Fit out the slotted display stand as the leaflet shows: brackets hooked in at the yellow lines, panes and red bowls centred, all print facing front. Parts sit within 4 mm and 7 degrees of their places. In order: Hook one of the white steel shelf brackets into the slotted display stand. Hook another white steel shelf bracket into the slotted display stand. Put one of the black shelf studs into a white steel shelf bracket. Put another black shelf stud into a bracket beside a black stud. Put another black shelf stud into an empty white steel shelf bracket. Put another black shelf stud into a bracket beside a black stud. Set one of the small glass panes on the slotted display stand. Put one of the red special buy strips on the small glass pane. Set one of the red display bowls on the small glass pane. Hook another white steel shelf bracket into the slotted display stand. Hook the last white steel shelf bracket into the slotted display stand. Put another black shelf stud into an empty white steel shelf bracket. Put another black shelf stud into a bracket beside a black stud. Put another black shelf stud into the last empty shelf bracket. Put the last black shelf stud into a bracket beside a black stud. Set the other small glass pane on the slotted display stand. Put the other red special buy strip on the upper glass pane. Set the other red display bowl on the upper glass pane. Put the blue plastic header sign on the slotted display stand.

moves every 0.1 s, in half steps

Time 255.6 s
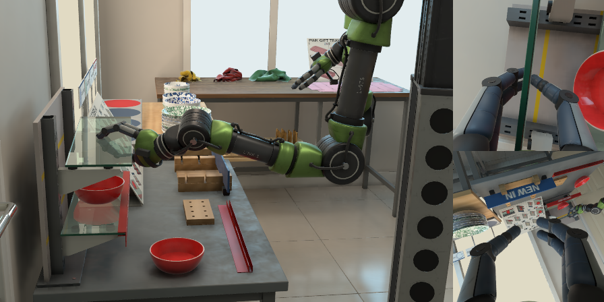C516 R563584746426554459528470409025t500478645i512521646m488520646e600600685 L428592586405488530488599504000t500510644i512494646m488494645e567599576

L503496500
hold
hold
L494500499498502501500
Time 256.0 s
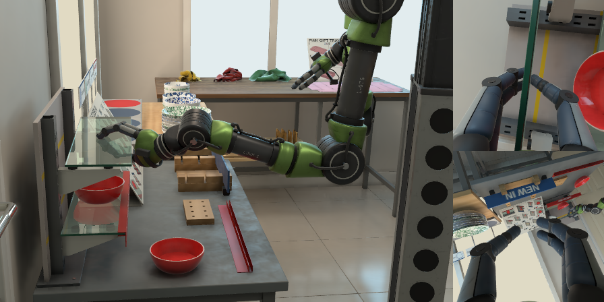C516 R563584746426554459528470409025t500478645i512521646m488520646e600600685 L428592587405488530488599504000t500510644i512494646m488494645e567599576

L487504499498504501500
L484506499497504500500
L486508498
L493510498
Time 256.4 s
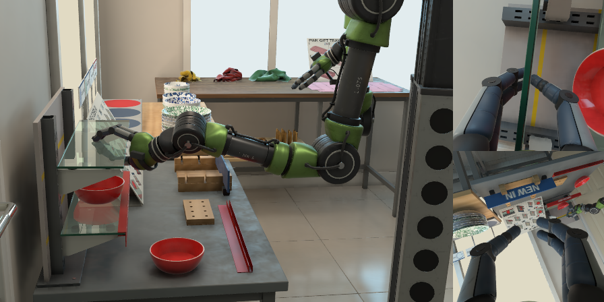C516 R563584746426554459528470409025t500478645i512521646m488520646e600600685 L425594586406488532489599503000t500510644i512494646m488494645e564599576

L499508498
L503504500
hold
hold
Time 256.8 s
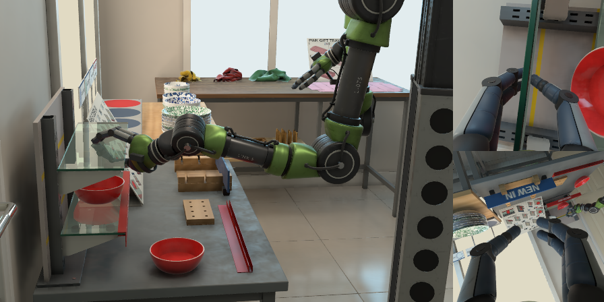C516 R563584746426554459528470409025t500478645i512521646m488520646e600600685 L424595586406488532488599503000t500509644i512494646m488494645e564599576

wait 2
L502500499t500481490i500516492m500515492
Lt500494498i500506498m500505498
Lt500501500i500499500m500499500
Lt500502500i500498500m500498500
Lt500503500i500497500m500497500
Lt500504500i500497500m500497500
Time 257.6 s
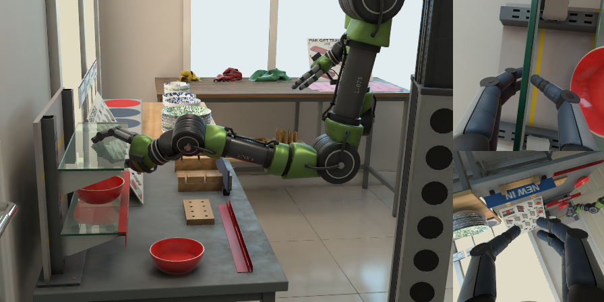C516 R563584746426554459528470409025t500478645i512521646m488520646e600600685 L424595586406488532488599503004t500512645i512491647m488491646e564599576

Lt500508500i500491499m500492500
Lt500505501i500492500
Lt500503501i500494500
Lm500497501
